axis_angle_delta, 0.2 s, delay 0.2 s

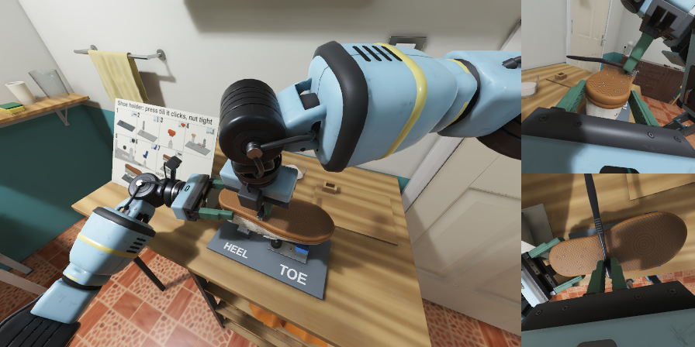R 458 -33 179, 24 -10 -97, -46 -89 -3, 12. L 516 33 140, -22 -98 -1, -98 22 -2, 76. Base. Camera 216 -7 467, 77 -7 -64, -8 -100 0

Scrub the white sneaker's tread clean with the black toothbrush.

right position: 3.5 -2.2 -0.2; rotation: 0.00 -0.54 -0.84 0.1; gripper: 0.0
left position: 0.0 0.0 0.0; rotation: -0.08 0.86 -0.51 0.1; gripper: 6.6
base: 0.0 0.0 0.0
